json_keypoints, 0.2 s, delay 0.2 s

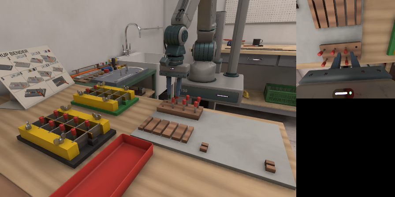R 413 -46 109, 0 0 -100, -1 -100 0, 28. Base. Camera 1043 167 371, -81 -43 -40, -46 89 -3
{"arm": {"points": [413.4, -46.0, 228.8, 413.5, -22.2, 108.7, 412.8, -70.6, 108.9]}, "base": [0.0, 0.0, 0.000]}

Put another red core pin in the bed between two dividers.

{"arm": {"points": [413.8, -46.8, 206.3, 414.1, -22.6, 86.3, 413.4, -71.1, 86.3]}}
